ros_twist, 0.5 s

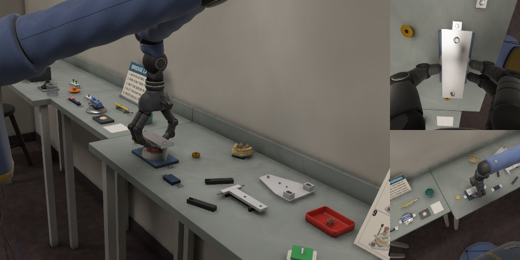R 615 -99 881, 0 0 -100, -100 -8 0, 56, tips 0 -40 166, 15 38 166, -15 38 165. Camera -23 -1301 1413, 52 78 -34, 84 -54 4

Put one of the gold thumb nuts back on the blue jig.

twist: {linear: {x: 0.001, y: 0.000, z: 0.019}, angular: {x: 0.00, y: 0.00, z: 0.00}}
gripper: {position: 0.057}
thumb: {thumb_x: 0.000, thumb_y: -0.003, thumb_z: 0.000}
index: {index_x: 0.000, index_y: 0.002, index_z: 0.001}
middle: {middle_x: 0.000, middle_y: 0.002, middle_z: 0.002}
